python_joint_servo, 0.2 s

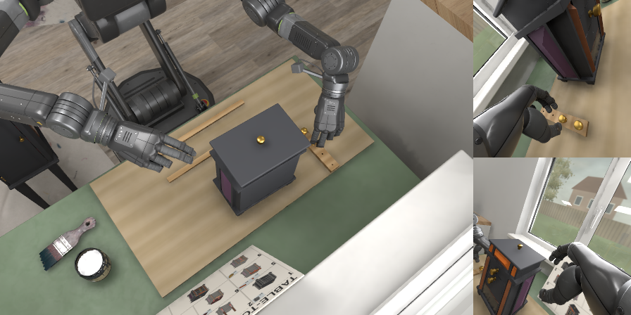R joints 97 58 -85 95 94 -26 17, 619 -190 1088, 35 50 -79, 79 29 53, 60, tips 15 9 125, 24 84 125, 7 84 126, -10 40 66, -22 39 59. L joints 66 11 -13 44 42 -77 -44, 689 194 858, 0 -1 -100, -71 70 0, 28, tips 15 -25 124, 24 -68 126, 6 -69 125, -10 -41 66, -21 -39 59. Torso joints 256. Base. Camera 1002 -327 1887, -34 26 -90, 59 80 1
right.servo_j([1.697, 1.016, -1.485, 1.650, 1.632, -0.446, 0.289])
right.gripper.move(0.060)
right.move_thumb(0.015, 0.009, 0.125)
right.move_index(0.024, 0.084, 0.125)
right.move_middle(0.007, 0.084, 0.126)
right.move_ring(-0.010, 0.040, 0.066)
right.move_little(-0.022, 0.039, 0.059)
left.servo_j([1.151, 0.186, -0.220, 0.763, 0.739, -1.341, -0.760])
left.gripper.move(0.028)
left.move_thumb(0.015, -0.025, 0.124)
left.move_index(0.024, -0.068, 0.126)
left.move_middle(0.006, -0.069, 0.125)
left.move_ring(-0.010, -0.041, 0.066)
left.move_little(-0.021, -0.039, 0.059)
torso.move(0.256)
base.move(0.000, 0.000, 0.000)

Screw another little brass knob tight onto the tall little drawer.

right.move_thumb(0.014, 0.009, 0.125)
right.move_index(0.024, 0.085, 0.125)
right.move_little(-0.021, 0.039, 0.059)
left.servo_j([1.134, 0.176, -0.224, 0.728, 0.733, -1.298, -0.784])
left.move_thumb(0.015, -0.026, 0.124)
